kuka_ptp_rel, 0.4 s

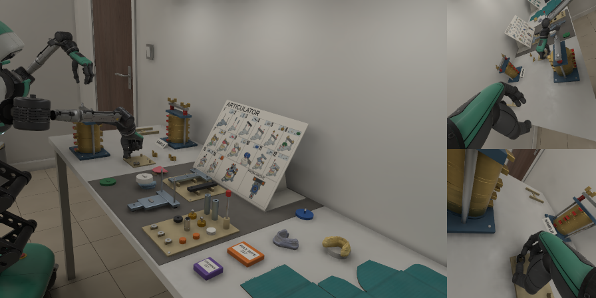R joints 105 34 -101 81 116 -49 -39, 590 -38 11, -1 1 -100, 25 97 0, 8, tips 18 30 107, 18 62 108, 6 44 66, -9 41 59, -21 40 53. L joints 147 102 -90 123 111 -92 -1, 369 350 263, 0 -1 -100, -86 51 0, 36, tips 15 -21 124, 24 -72 125, 7 -73 125, -10 -40 66, -21 -39 59. Torso joints 155. Base. Camera 650 -1449 513, 22 93 -31, 98 -21 6

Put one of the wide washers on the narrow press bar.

R: PTP_REL {A1 6.30, A2 0.84, A3 0.68, A4 2.03, A5 2.32, A6 -4.17, A7 3.10}
R: GRIP(0.0)
R: SET_middle({middle_x 0.0, middle_y 1.0, middle_z -1.5})
R: SET_ring({ring_x -0.4, ring_y 1.2, ring_z -1.1})
R: SET_little({little_x -0.1, little_y 0.6, little_z -1.0})
L: PTP_REL {A1 0.13, A2 -0.13, A3 0.16, A4 -0.03, A5 0.12, A6 -0.14, A7 0.17}
L: GRIP(36.5)
